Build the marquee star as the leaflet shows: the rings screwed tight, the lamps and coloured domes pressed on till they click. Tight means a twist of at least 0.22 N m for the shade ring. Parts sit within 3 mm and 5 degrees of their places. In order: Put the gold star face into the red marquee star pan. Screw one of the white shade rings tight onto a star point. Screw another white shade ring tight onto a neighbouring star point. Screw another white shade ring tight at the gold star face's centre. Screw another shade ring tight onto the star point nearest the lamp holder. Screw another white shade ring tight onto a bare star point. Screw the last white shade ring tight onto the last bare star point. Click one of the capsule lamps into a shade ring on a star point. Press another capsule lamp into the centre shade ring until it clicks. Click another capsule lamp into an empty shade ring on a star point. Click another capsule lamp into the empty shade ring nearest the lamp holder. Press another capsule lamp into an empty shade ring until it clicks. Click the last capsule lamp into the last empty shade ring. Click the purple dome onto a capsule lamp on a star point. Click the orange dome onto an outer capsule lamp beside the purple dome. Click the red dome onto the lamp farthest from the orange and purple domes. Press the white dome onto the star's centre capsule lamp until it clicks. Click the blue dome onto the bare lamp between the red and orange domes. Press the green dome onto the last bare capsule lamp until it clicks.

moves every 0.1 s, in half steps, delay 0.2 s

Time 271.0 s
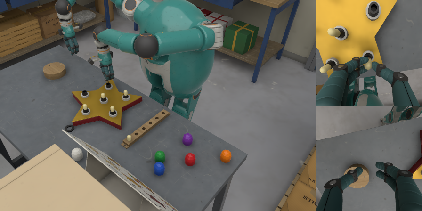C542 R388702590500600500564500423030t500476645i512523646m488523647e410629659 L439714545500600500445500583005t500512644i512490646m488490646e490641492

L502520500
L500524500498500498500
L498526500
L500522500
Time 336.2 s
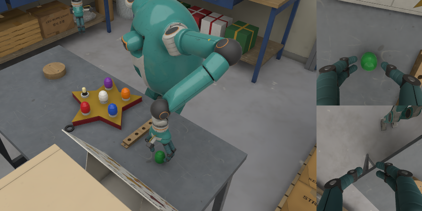C542 R390702651500600500527500404030t500476645i512523646m488523647e439628704 L503728433500600500419500559052t500535645i512466647m488465647e560628461

L500506500t500495500i500505500m500506500
Lt500495500i500505500m500506500
Lt500495500i500505500m500506500
Lt500495500i500505500m500506500
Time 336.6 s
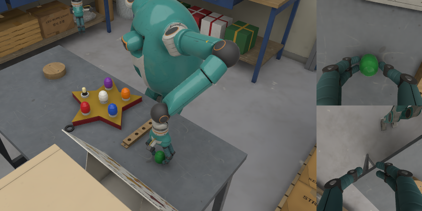C542 R390702651500600500527500404030t500476645i512523646m488523647e439628704 L503732433500600500419500559040t500529646i512471647m488472647e558629460

Lt500499500i500501500m500502500
L500496500t500489496i500508497m500509497
L500474500t500477491i500517494m500518493
L498446502t500469487i500523492m500524491e526496516
L493418509t500471487e534496521
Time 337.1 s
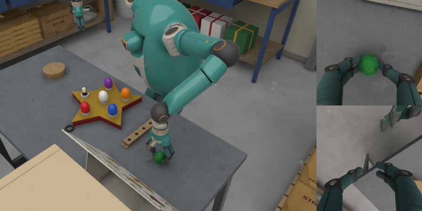C542 R390702651500600500527500404030t500476645i512523646m488523647e439628704 L503731433500600500419500559036t500527646i512474647m488474647e558629460

L481402520t500471487i500523492
L463412539
L440432559t500472488
L426456575
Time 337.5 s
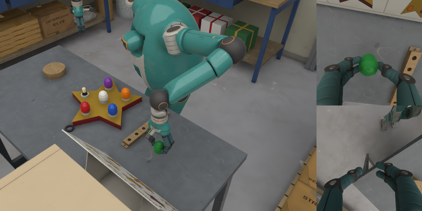C542 R390702651500600500527500404030t500476645i512523646m488523647e439628704 L501715435500600499419500559032t500525645i512475646m488476646e564628464

L419476580
L419490582
L418498584
L418500584
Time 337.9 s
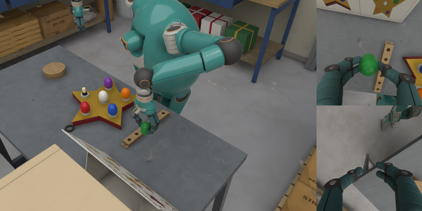C542 R390702651500600500527500404030t500476645i512523646m488523647e439629704 L486704450500600499419500559032t500525645i512475646m488476646e559628460

L416500584
L416500584
L416500584500500500500e384506481
L416500584e380502490
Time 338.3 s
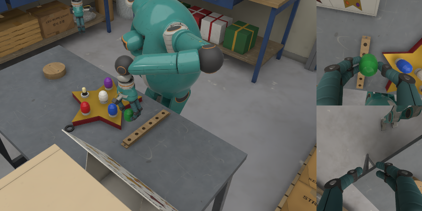C542 R390702651500600500527500404030t500476645i512523646m488523647e439629704 L469704468500600500419500559032t500525645i512475646m488476646e541631452

L416500584
L418500584
L419500582
L418500584
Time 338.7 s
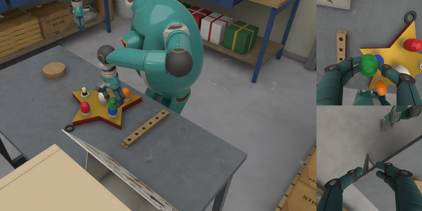C542 R390702651500600500527500404030t500476645i512523646m488523647e439628704 L451704487500600500419500559032t500525645i512475646m488476646e515633450

L418500584
L416502584e388504552
L416504586e393502561
L416508586
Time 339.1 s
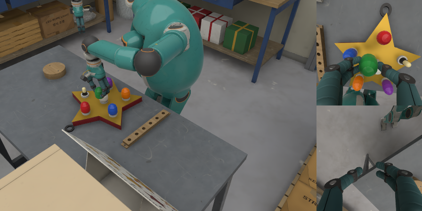C542 R390702651500600500527500404030t500476645i512523646m488523647e439628704 L433704505500600500419500559032t500525645i512475646m488476646e489635456

L423512579
L442518559
L463524537
L484518516
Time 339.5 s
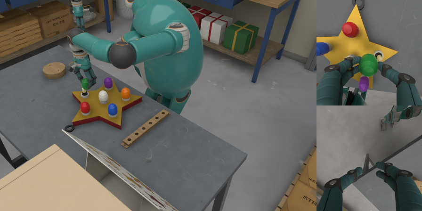C542 R390702651500600500527500404030t500476645i512523646m488523647e439628704 L416706523501600500419501559032t500525645i512475646m488476646e467637470

hold
hold
hold
hold
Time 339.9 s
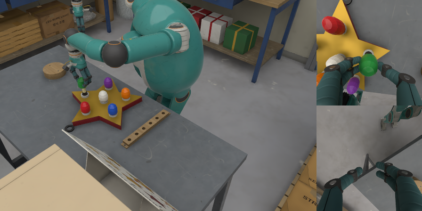C542 R390702651500600500527500404030t500476645i512523646m488523647e439628704 L411709528500600500419500559032t500525645i512475646m488476646e462640474

hold
hold
L502514500
L502530500
L502538500
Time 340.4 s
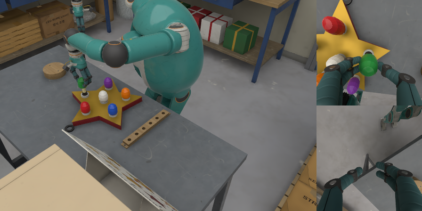C542 R390702651500600500527500404030t500476645i512523646m488523647e439628704 L411709528500600500419500559032t500525645i512475646m488476646e462639474

L500536500
L500528500
L500520500
L500520500
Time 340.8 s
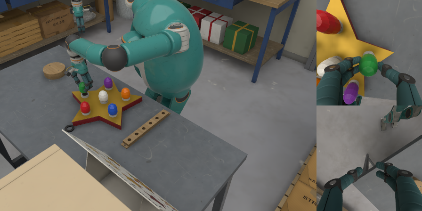C542 R390702651500600500527500404030t500476645i512523646m488523647e439628704 L411717528500600500419500559032t500525645i512475646m488476646e462643474

L502528500
L502536500
L504542501
L500526500
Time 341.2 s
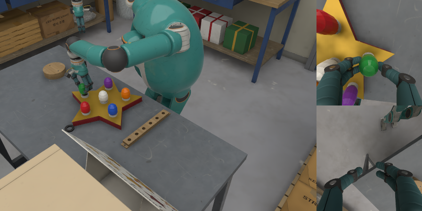C542 R390702651500600500527500404030t500476645i512523646m488523647e439628704 L411719528499600500419499559032t500525645i512475646m488476645e462645474

hold
hold
hold
L500510498t500486495i500512497m500512497
L500502498t500501500i500501500m500501500
